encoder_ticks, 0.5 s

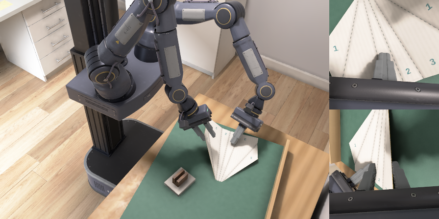R joints -44 48 -49 128 145 23 115, 477 -156 95, 58 9 -81, -74 -36 -57, 30. L joints -11 75 -3 61 32 55 67, 562 -80 31, -16 -66 -73, -97 24 0, 0. Torso joints 541. Base. Camera 687 -889 1039, -32 60 -74, 87 49 1
1549,2597,1496,3501,3697,2308,3356,30,1923,2904,2019,2737,2412,2670,2807,0,541,0,0,2048

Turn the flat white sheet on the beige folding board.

1535,2639,1484,3535,3739,2367,3340,30,1922,2911,2016,2735,2410,2665,2809,0,541,0,0,2048
